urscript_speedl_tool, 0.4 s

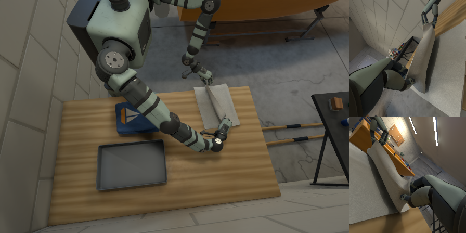R 310 915 311, 25 86 43, 51 -50 70, 0, tips 14 35 103, 18 48 106, 4 45 104, -10 41 103. L 232 912 561, 33 93 -17, -83 38 40, 0, tips 12 -35 103, 18 -46 106, 4 -46 105, -11 -41 102. Base. Camera 982, 3 94 35, 100 -3 0

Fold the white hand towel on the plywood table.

speedl(in_tool([0.002, -0.004, 0.002, 0.00, 0.00, 0.00]), a=5) # right
rq_move(255) # right
set_thumb([0.000, 0.000, 0.000]) # right
set_index([0.000, 0.000, 0.000]) # right
set_middle([0.000, 0.000, 0.000]) # right
set_ring([0.000, 0.000, 0.000]) # right
speedl(in_tool([0.001, 0.004, 0.002, 0.00, 0.00, 0.00]), a=5) # left
rq_move(255) # left
set_thumb([0.000, 0.000, 0.000]) # left
set_index([0.000, 0.000, 0.000]) # left
set_middle([0.000, 0.000, 0.000]) # left
set_ring([0.000, 0.000, 0.000]) # left
set_base([0.000, 0.000, 0.000])
